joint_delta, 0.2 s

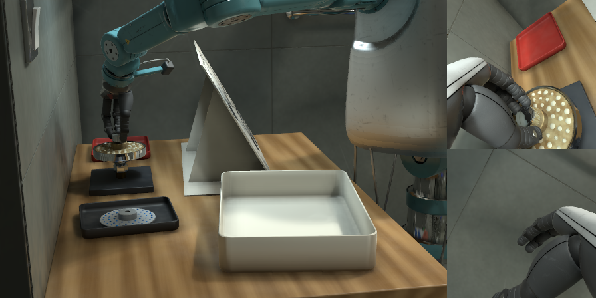R joints -15 28 -26 130 -45 -58 79, 401 -229 50, 54 1 -84, 78 -38 50, 70, tips 15 4 125, 21 89 125, 4 90 125. L joints 89 96 -104 95 104 -35 -24, 411 541 112, -1 1 -100, -97 23 1, 29, tips 15 -25 124, 21 -69 125, 4 -68 125. Torso joints 333. Base. Camera -837 1308 465, 74 -62 -26, -65 -76 -2

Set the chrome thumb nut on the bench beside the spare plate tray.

R500500500500500500500499t500500499i500500500m500500500 L512464490406706410177494t500496500i500503500m500503500
